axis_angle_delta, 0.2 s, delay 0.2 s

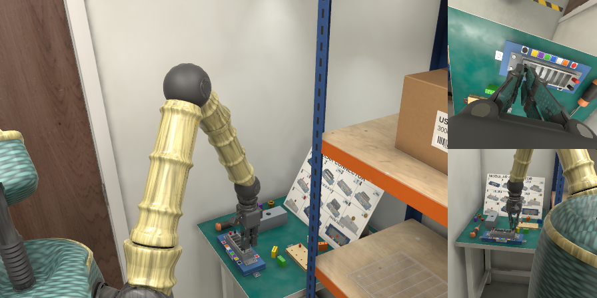R 531 -527 95, 0 0 -100, 94 34 0, 7. Camera -611 -378 1009, 90 -6 -43, -10 -99 -6

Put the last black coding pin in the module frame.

position: 0.0 0.0 -1.0; rotation: -0.38 -0.12 0.92 0.5; gripper: 0.0
